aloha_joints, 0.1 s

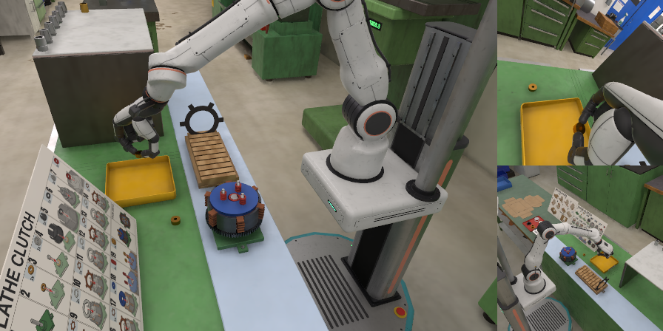R joints 10 21 103 -45 39 50, 671 -161 929, -6 5 -100, 70 -71 -8, 9, tips 25 44 154, 26 86 156, 9 64 89, -15 61 79, -31 59 72. Torso joints 489. Base. Camera 642 705 1498, -26 -77 -59, -95 30 4
[0.180, 0.361, 1.799, -0.781, 0.681, 0.876, 0.07, 0.025, 0.044, 0.154, 0.026, 0.086, 0.156, 0.009, 0.064, 0.089, -0.015, 0.061, 0.079, -0.031, 0.059, 0.072, 0.489, 0.000, 0.000, 0.000]

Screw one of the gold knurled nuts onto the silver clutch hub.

[0.073, 0.258, 1.900, -0.865, 0.814, 1.033, 0.00, 0.025, 0.048, 0.153, 0.026, 0.083, 0.155, 0.009, 0.064, 0.089, -0.015, 0.061, 0.079, -0.030, 0.059, 0.072, 0.489, 0.000, 0.000, 0.000]
